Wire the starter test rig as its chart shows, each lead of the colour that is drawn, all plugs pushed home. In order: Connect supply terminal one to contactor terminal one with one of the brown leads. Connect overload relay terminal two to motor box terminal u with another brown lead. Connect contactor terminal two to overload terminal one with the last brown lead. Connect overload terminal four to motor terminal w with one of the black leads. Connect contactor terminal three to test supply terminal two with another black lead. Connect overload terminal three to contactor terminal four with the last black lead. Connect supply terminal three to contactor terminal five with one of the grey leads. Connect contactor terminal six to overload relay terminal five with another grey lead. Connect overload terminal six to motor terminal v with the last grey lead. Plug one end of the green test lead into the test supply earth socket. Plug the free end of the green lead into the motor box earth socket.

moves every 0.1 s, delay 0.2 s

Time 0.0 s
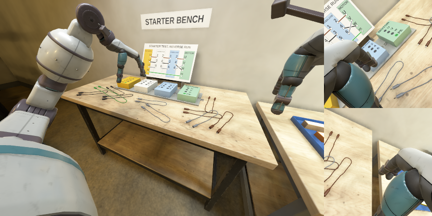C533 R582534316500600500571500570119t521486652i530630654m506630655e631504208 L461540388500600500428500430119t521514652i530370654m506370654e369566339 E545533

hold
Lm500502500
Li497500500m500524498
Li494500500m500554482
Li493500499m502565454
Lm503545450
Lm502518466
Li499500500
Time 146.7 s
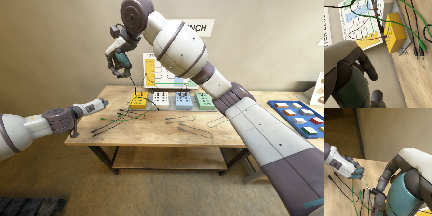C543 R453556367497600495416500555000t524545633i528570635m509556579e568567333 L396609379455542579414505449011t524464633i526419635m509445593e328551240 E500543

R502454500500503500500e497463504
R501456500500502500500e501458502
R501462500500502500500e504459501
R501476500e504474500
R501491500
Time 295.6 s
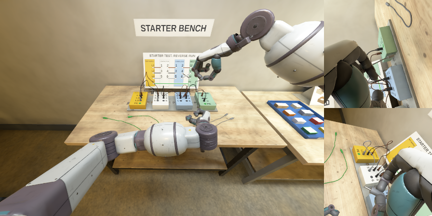C543 R551563374497600497424499565000t523544633i527569635m509555579e648552286 L547622367455542579414504449011t524464633i526420635m509446592e435614312 E500543

R503482501500496500500 L527518495e524507495
R503482500500496500500 L524517495e520506495
R502487500 L517512497
R501495500500499500500
hold
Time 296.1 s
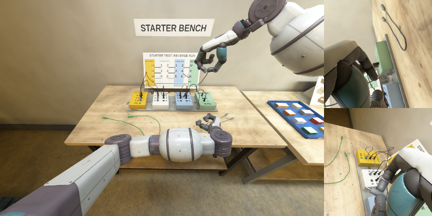C543 R553554374497600497419500559000t523544633i527569635m509555579e646548289 L562630364455542579414504449011t524464633i526420635m509446592e450618309 E500543

hold
hold
hold
hold
L500500499
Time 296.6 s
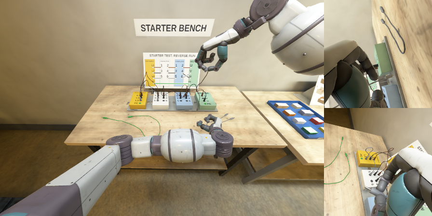C543 R553554374497600497419500558000t523544633i527569635m509555579e646548289 L562631364456542579414504449011t524464633i526420635m509446592e452618309 E500543

hold
L500500499
hold
hold
hold
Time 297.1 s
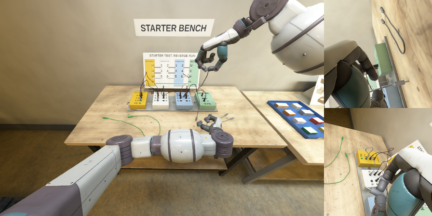C543 R553554374497600497419500558000t523544633i527569635m509555579e646548289 L562631364456543579414504449011t524464633i526420635m509446592e451618309 E500543

hold
R499500493 L501511506
R498500486 L503522512501500500500
R498500482 L502529516
R499500483 L500526517
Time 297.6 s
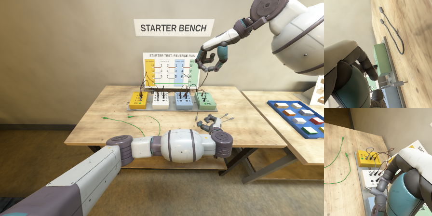C543 R552554372498600497419500558000t523544633i527569635m509555579e647548289 L563634366456543579414504449011t524464633i526420635m509446592e452618308 E500543

R500500489 L495522519e493499500
R499500495 L493517518
L494509512
L498504504
hold
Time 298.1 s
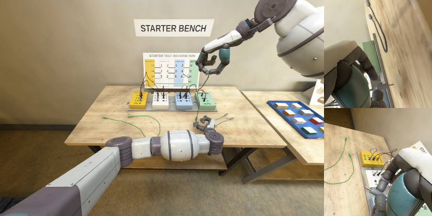C543 R552554367497600497419500559000t523544633i527569635m509555579e649548286 L562644374455541579414505449011t524464633i526420635m509446592e450620308 E500543

L500499500500501500500
hold
hold
L496500498
L493500496
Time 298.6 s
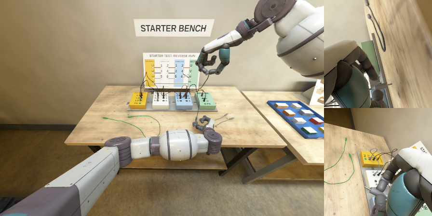C543 R552554367497600497419500558000t523544633i527569635m509555579e649548286 L561645375456542580414505450011t524464633i526420635m509446592e449620308 E500543

hold
L500500499t500499500i500502500
Lt500496500i500504500
L503501500
Lt500500499i500501499
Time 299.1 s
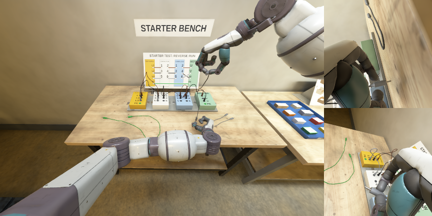C543 R552554367497600497419500558000t523544633i527569635m509555579e649548286 L560645374456542580414505450010t524464633i526421635m509446592e448620307 E500543

Lt500498499i500503499m500500498
Lt500499500i500503500m500500501
Lt500497501i500504501
Lt500496501i500504501
Lt500496500i501505500
